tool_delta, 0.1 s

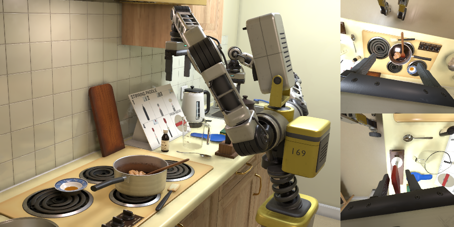R 306 388 1863, 0 100 1, -96 0 29, 44. L 37 222 1410, 0 100 0, -54 0 -84, 110. Base. Camera 673, 1 25 97, 100 -4 0

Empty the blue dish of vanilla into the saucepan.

R500500496500500499500 L493514515505498488460 B500500500
